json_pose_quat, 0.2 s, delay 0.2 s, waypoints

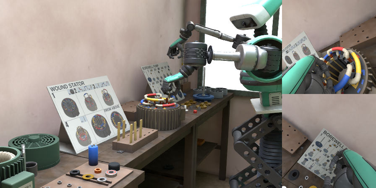R 501 -473 1065, -12 3 -99, 96 -26 -12, 12, tips 18 28 107, 17 67 107, 7 43 74, -10 40 65, -22 39 59. L 487 -42 909, 13 3 -99, -99 -9 -13, 0, tips 18 -36 106, 19 -53 108, 7 -45 65, -10 -42 58, -22 -41 52. Base. Camera 260 1711 1250, 21 -96 -18, -98 -21 1
{"right": {"position": [0.501, -0.473, 1.065], "rotation": [0.049, -0.794, -0.605, 0.038], "gripper": 0.012, "thumb": [0.018, 0.028, 0.107], "index": [0.017, 0.067, 0.107], "middle": [0.007, 0.043, 0.074], "ring": [-0.010, 0.040, 0.065], "little": [-0.022, 0.039, 0.059]}, "left": {"position": [0.487, -0.042, 0.909], "rotation": [0.054, -0.738, 0.672, -0.036], "gripper": 0.000, "thumb": [0.018, -0.036, 0.106], "index": [0.019, -0.053, 0.108], "middle": [0.007, -0.045, 0.065], "ring": [-0.010, -0.042, 0.058], "little": [-0.022, -0.041, 0.052]}, "base": [0.000, 0.000, 0.000]}

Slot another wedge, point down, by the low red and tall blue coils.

{"right": {"position": [0.501, -0.474, 1.064], "rotation": [0.046, -0.795, -0.604, 0.043], "gripper": 0.013, "thumb": [0.017, 0.028, 0.107], "little": [-0.021, 0.039, 0.059]}, "left": {"position": [0.487, -0.041, 0.909], "rotation": [0.046, -0.735, 0.675, -0.039], "gripper": 0.009, "thumb": [0.018, -0.029, 0.107], "index": [0.018, -0.062, 0.108], "middle": [0.007, -0.044, 0.068], "ring": [-0.010, -0.042, 0.060], "little": [-0.022, -0.040, 0.055]}, "base": [0.000, 0.000, 0.001]}
